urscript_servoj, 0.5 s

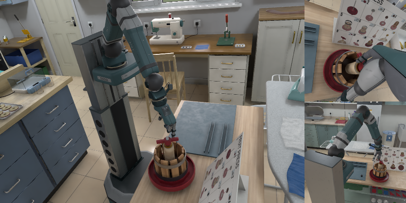R joints 23 39 109 17 0, 519 -181 1029, -34 14 -93, 86 -36 -37, 70, tips 15 -12 123, 15 102 125, 7 43 74. Torso joints 821. Base. Camera 1038 -835 1699, -57 64 -53, 79 59 -14
servoj([0.4064, 0.6811, 1.8998, 0.2905, -0.0045])
rq_move(70)
set_thumb([0.015, -0.012, 0.123])
set_index([0.015, 0.102, 0.125])
set_middle([0.007, 0.043, 0.074])
set_torso([0.821])
set_base([0.000, 0.000, 0.0000])

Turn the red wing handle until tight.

servoj([0.5077, 0.7222, 1.8154, 0.3344, -0.0037])
rq_move(64)
set_index([0.016, 0.108, 0.123])
set_base([0.000, 0.000, 0.0002])
